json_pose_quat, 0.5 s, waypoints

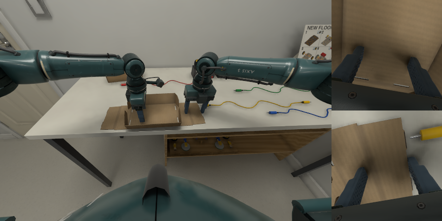R 478 -154 863, 0 3 -100, 2 -100 -3, 65. L 474 76 866, 1 -1 -100, -100 -2 -1, 70. Base. Camera 111 -4 1224, 72 -4 -69, -6 -100 0
{"right": {"position": [0.478, -0.154, 0.863], "rotation": [0.015, -1.000, -0.010, 0.001], "gripper": 0.065}, "left": {"position": [0.474, 0.076, 0.866], "rotation": [0.000, -0.714, 0.700, -0.005], "gripper": 0.070}, "base": [0.000, 0.000, 0.000]}

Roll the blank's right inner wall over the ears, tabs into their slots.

{"right": {"position": [0.479, -0.149, 0.862], "rotation": [0.016, -1.000, -0.009, 0.001]}, "left": {"position": [0.473, 0.080, 0.852]}}
